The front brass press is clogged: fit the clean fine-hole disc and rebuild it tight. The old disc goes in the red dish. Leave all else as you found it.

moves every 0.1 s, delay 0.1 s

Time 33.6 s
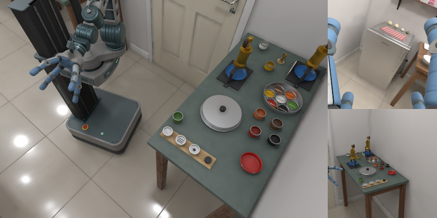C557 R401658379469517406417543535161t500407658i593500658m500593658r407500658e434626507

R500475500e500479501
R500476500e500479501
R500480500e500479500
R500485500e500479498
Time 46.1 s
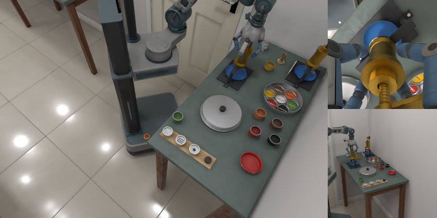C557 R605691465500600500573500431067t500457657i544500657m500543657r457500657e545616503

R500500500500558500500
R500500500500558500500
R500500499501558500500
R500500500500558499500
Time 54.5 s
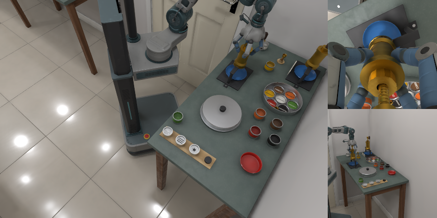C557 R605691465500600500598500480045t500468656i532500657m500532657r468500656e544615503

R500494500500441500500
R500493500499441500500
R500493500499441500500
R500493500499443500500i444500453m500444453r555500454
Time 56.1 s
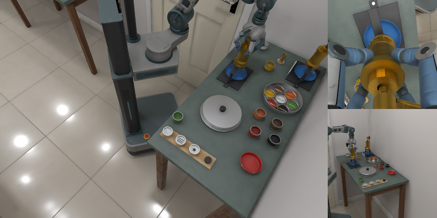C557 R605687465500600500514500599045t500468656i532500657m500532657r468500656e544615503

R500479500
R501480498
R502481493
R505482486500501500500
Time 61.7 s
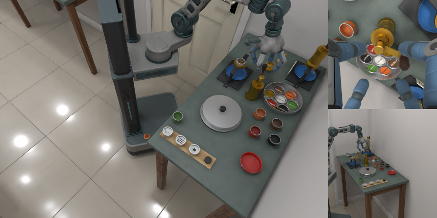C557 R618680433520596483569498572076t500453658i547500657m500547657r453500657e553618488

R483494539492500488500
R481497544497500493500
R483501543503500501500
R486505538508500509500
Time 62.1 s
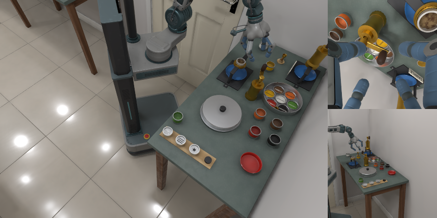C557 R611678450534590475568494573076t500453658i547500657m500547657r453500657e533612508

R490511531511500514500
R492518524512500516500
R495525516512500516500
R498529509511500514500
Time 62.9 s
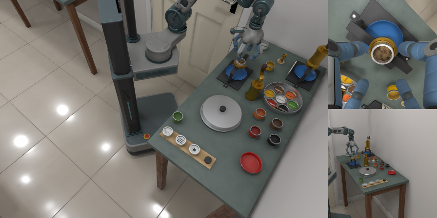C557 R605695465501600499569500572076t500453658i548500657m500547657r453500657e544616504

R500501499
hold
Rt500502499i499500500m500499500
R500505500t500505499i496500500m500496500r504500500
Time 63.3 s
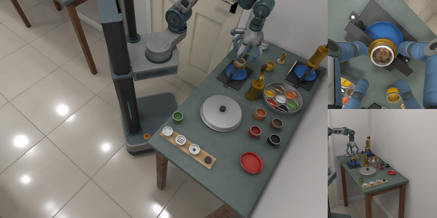C557 R605696465500600500569500572076t500453658i548500657m500547657r453500657e546617503

R500513500t500505500
R500518500i496500500m500496500
R500518500t500504500i496500500m500496500r504500500
R500516500t500503500i496500500m500496500r504500500
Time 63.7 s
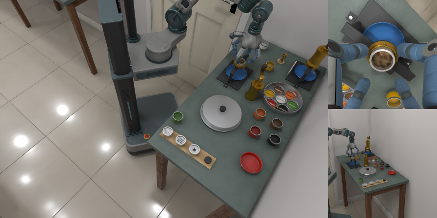C557 R605702465500600500569500572067t500458657i544500657m500544657r456500657e546618502

R500513500t500502500i498500500m500498500r502500500
R500509500t500505499i492500499m500493499r507500499
R500505500t500511500i490500500m500490500r510500500
Rt500511500i489500500m500489500r511500500
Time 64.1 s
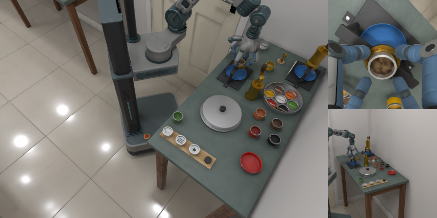C557 R605707465500600500569500572058t500462657i538500657m500539657r461500657e548618502

Rt500509501i491500501m500490501r510500501
Rt500501499i496500499m500497499r503500499
Rt500505497i491500496m500490496r509500496
Rt500509495i484500492m500483492r516500492
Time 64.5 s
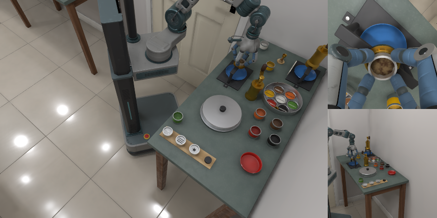C557 R605707465500600500569500572045t500469658i531500658m500533658r468500658e547619502

R500494499i485500493m500484493r515500493
R500483499500500499500i486500494
R500473497498500497500
R499465493497500495500
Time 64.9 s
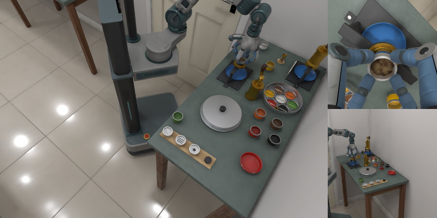C557 R605702464501600499569500572042t500470656i530500656m500531657r469500656e547618502

R497464483495500493500
R496468469492500491500
R496478459490499490500
R496488453488499490500
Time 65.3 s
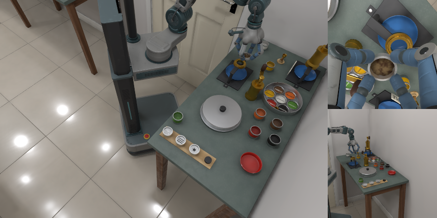C557 R604688454513599490569498573042t500470656i530500656m500531657r469500656e540614504

R495497450487499490500
R495501450486500490500
R495503450485500491500
R496503450485500493500
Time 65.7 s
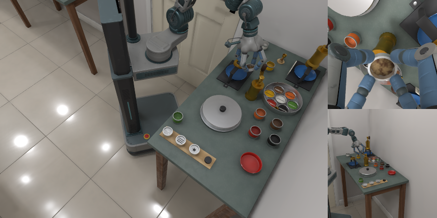C557 R603687432527592472568502573042t500470656i530500656m500531657r469500656e536613503

R496503449486500495500
R496503449488500497500e507508481
R496502449490501500500
R497502449493501502500
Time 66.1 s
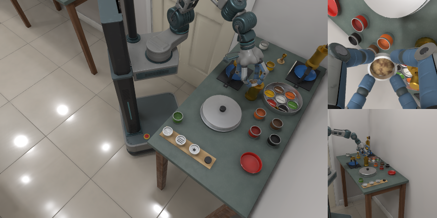C557 R601688410533583456568512572042t500470656i530500656m500531657r469500656e538615497

R498503448496500503500
R497503448497500503500
R497502449498500504500
R497502449501500505500
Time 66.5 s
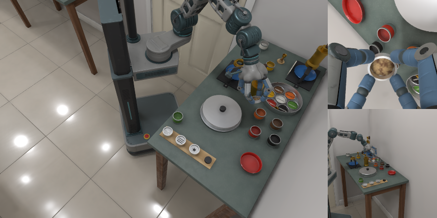C557 R600688387528582450568519571042t500470656i530500656m500531657r469500656e545619483

R497502447503500505500
R496503447505500505500
R497505449506500506500
R497509449508499505500
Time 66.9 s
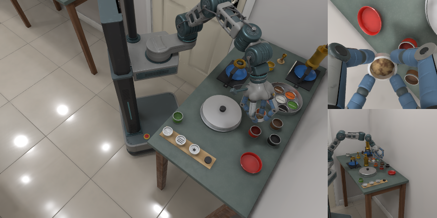C557 R598690365521587456566521572042t500470656i530500656m500531657r469500656e552626462

R497515451508499504500
R496521453508499504500
R498525461508499504500
R498529468507500503500
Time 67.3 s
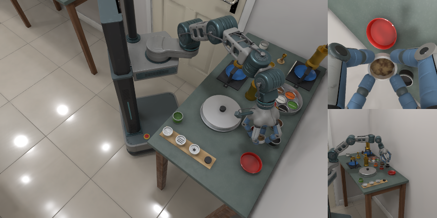C557 R597698345514594468563516576042t500470656i530500656m500531657r469500656e557637435

R498529476505500502500e502528464
R499528483504499501500
R500525489503499501500
R500522491502500501500
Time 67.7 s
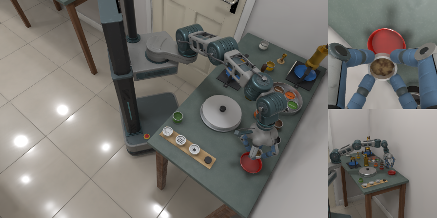C557 R596710335511596476562512577042t500470656i530500656m500531657r469500656e558648418

R500515495501500500500
hold
hold
hold
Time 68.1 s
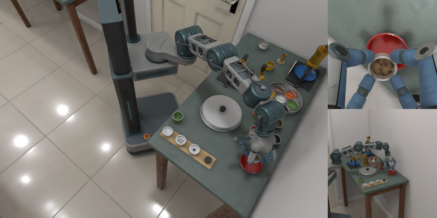C557 R596716333511597478562511578042t500470656i530500656m500531657r469500656e558653413

hold
R502510497
R504521495
R504525494t500507497i487499494m499485493r514499495
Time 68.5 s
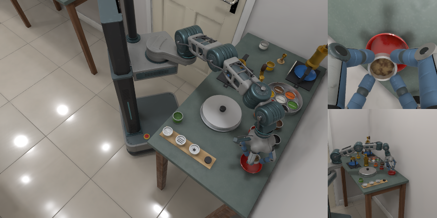C557 R597718333511597477562511578042t500470656i530500656m500531657r469500656e559653413

R503522496i487499494m499485493r514499495
R502517499i487499495r514499495
R501513499i487499495m499485494r514499495
R500507500i487499495m499485494r514499495
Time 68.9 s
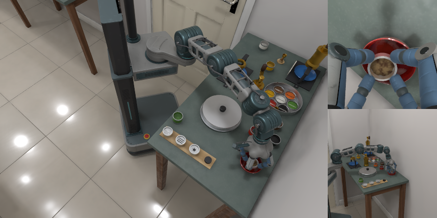C557 R598727331511597478562511578042t500470656i530500656m500531656r469500656e559658411

R499502500i487499495m499485494r514499495
Ri487499495m499485494r514499494
Ri487499495m499485494r514499494
Rt500506498i490499496m499489496r510499496
R501498500t500502499i497500499m500496499r503500499
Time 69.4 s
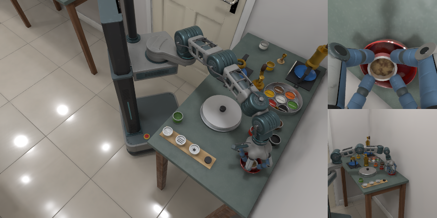C557 R598729331511597477562511578042t500470656i530500656m500531656r469500656e559659411

R501497500t500499500i501500500m500501500r499500500
R500496500t500497500i502500500m500502500r498500500
R499494500t500498500
R499492500r499500500
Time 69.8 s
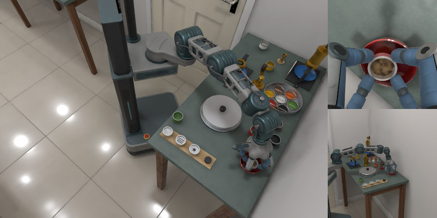C557 R598728331511597477562511578046t500468656i532500656m500533657r467500656e560659411

R499489500t500493501i507500501m500506501r493500501
R499482501t500488501i512500501m500511501r489500501
R497474502499501499500m500511501r489500501
R492464504496503498500i508500500e497482516
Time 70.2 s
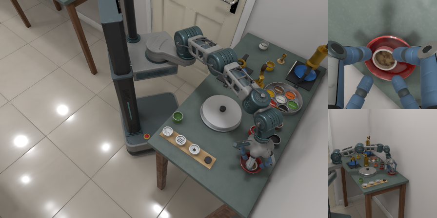C557 R598723331511597477562511578057t500462657i537500657m500537657r462500657e559656411

R485458508494504497500t500497500i504500500
R475455514491505496500m500502500r498500500
R464457518489507496500
R453467523488509498500
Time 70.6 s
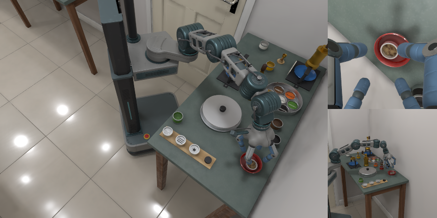C557 R591706334514594468567515573071t500455657i545500657m500545657r455500657e556645422

R444479525487510499500
R439489525488511500500
R438494526490511501500
R438498525496511502500
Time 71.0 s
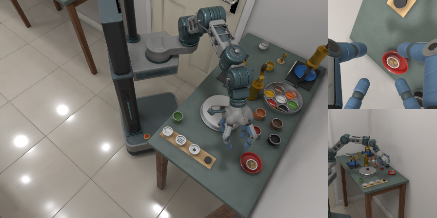C557 R569695344511585449577525559072t500454657i545500657m500545657r455500657e546631447

R439500524502512502500
R442500521510511502500
R446500520515510502500
R450501517518509501500
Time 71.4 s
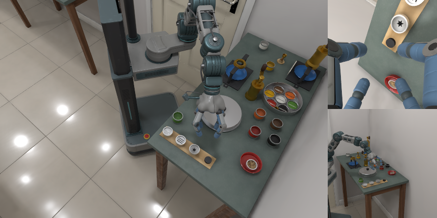C557 R543694355501586449585526546072t500454657i545500657m500545657r455500657e537624459

R452502517519508500500e487503481
R453506516518507499500e485506478
R455511516518507498500
R459518514517506498500
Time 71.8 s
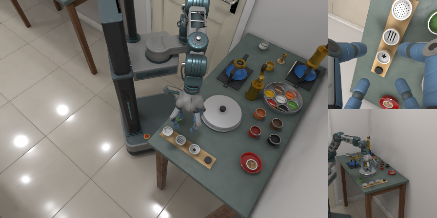C557 R522695363496596472590515541072t500454657i545500657m500545657r455500657e531624453

R466523511514505498500
R476528509511504498500
R486529505509503498500
R494527502507503498500
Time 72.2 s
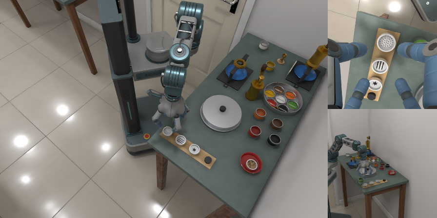C557 R507705369498600493593504536072t500454657i545500657m500545657r455500657e525628443

R498523500504502499500
R499513500
hold
R500500500500500500500
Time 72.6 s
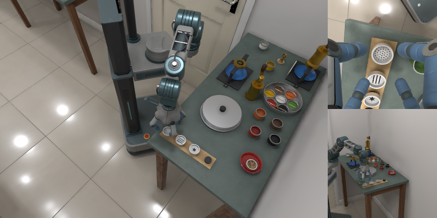C557 R506715370500600500594500534072t500454657i545500657m500545657r455500657e523632437

hold
R500501500t500504500i496500500m500495500r505500500
R501509500
R502519500t500504500r505500500
R502524500t500501500i499500500r502500500
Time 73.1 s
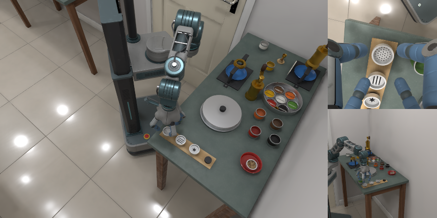C557 R506716370500600500594500534066t500457657i543500657m500542657r457500657e523632437

R501522500t500505499i493500499m500492498r508500498
R500518500t500502500i497500500m500497500r503500500
R500514500t500506499i491500498m500491498r509500498
R501509500t500508501i493500501m500493501r507500501
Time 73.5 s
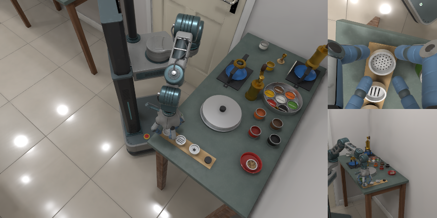C557 R506726369500600500594500534057t500461657i538500657m500537656r463500657e523635435

R501504500t500510501i490500501m500491501r509500501
R500501500t500501501i501500501m500501501r499500501
Rt500501498i496500498m500496498r505500498
R500501500t500505496i488500494m500488494r512500494
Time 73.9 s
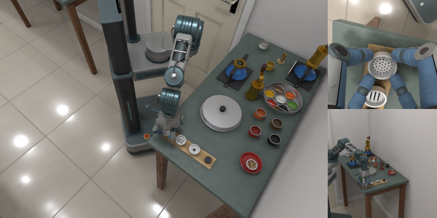C557 R506728369500600500594500534045t500468658i532500658m500531658r468500658e523636434

Rt500509496i484500493m500484493r516500493
R500498500m500486494
R500488500
R500477500498500501500i487500495
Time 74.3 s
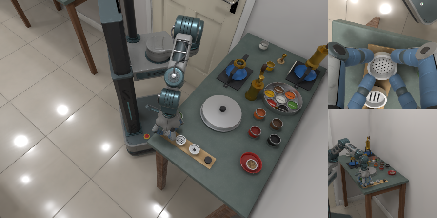C557 R506728369500600500594500534042t500468656i531500656m500530656r470500656e523636434

R500467501495500501500m500487495
R501460502492500502500e505484526
R504454505489500502500
R509451510486500503500
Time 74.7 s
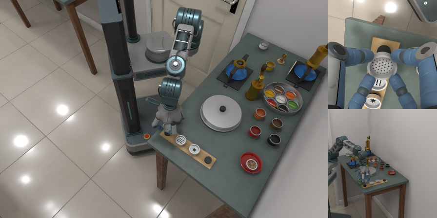C557 R506715369498600493594504534042t500468656i531500656m500530656r470500656e524630442

R518457519485500502500
R527467528484500501500
R534480534485500500500
R537490537487500499500e508480563
